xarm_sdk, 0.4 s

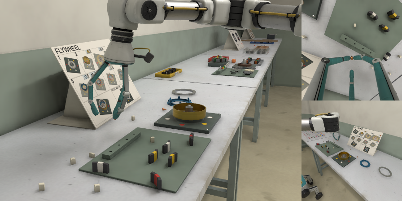R 651 -128 89, 12 8 -99, -1 100 8, 34, tips 0 -12 200, 11 6 200, -40 23 200. Base. Camera 207 598 356, 39 -88 -26, -91 -41 0
arm.set_servo_cartesian([651.0, -128.4, 89.3, 175.2, 6.8, 179.7])
arm.set_gripper_position(166)
arm.move_thumb(0.0, -11.5, 199.8)
arm.move_index(10.9, 6.3, 200.4)
arm.move_middle(-40.1, 23.1, 199.7)
base.move(0.0, 0.0, 0.0)

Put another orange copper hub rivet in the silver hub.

arm.set_servo_cartesian([602.4, -224.6, 89.2, 175.3, 6.3, 179.8])
arm.set_gripper_position(146)
arm.move_thumb(0.0, -9.7, 199.5)
arm.move_index(8.5, 3.2, 199.3)
arm.move_middle(-39.9, 22.9, 199.7)
base.move(-0.1, -0.1, 0.0)
